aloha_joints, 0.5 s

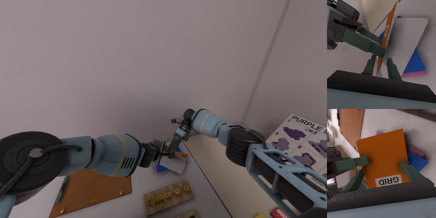R joints 95 23 -86 29 124 -89 -38, 607 -220 77, -23 61 -76, 56 -55 -62, 103. L joints 118 -13 -137 68 39 -16 6, 603 -167 89, 54 -54 -65, -46 45 -76, 32. Torso joints 454. Base. Camera 171 -28 595, 83 -27 -49, -31 -95 0
[2.055, -0.221, -2.386, 1.181, 0.681, -0.283, 0.099, 0.29, 1.664, 0.395, -1.499, 0.512, 2.164, -1.549, -0.671, 0.93, 0.454, 0.000, 0.000, 0.000]

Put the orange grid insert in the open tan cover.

[2.051, -0.222, -2.386, 1.178, 0.680, -0.282, 0.099, 0.00, 1.662, 0.401, -1.498, 0.524, 2.163, -1.544, -0.667, 1.00, 0.454, 0.000, 0.000, 0.000]
